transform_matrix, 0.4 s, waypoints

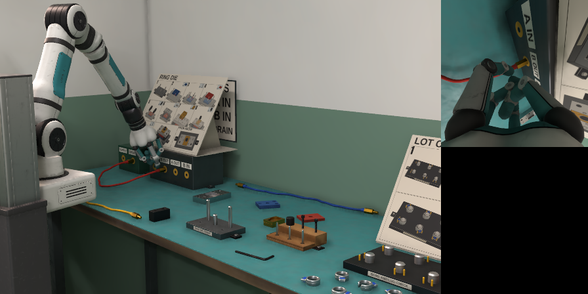R 602 74 83, 40 -9 -91, 8 -99 13, 14, tips 0 -15 142, -22 7 85, -3 -2 131, -16 22 146, 14 6 110. Base. Camera -1005 -1432 531, 79 59 -18, 60 -80 -1
matrix: 0.913 0.082 0.399 0.602 0.127 -0.988 -0.088 0.074 0.387 0.131 -0.913 0.083; gripper: 0.014; thumb: 0.000 -0.015 0.142; index: -0.022 0.007 0.085; middle: -0.003 -0.002 0.131; ring: -0.016 0.022 0.146; little: 0.014 0.006 0.110
base: 0.000 0.000 0.000

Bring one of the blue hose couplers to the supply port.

matrix: 0.876 0.264 0.404 0.566 0.296 -0.955 -0.018 0.007 0.381 0.135 -0.915 0.112; gripper: 0.016; thumb: 0.000 -0.016 0.143; index: -0.020 0.007 0.093; middle: -0.004 -0.003 0.129; little: 0.020 0.007 0.096
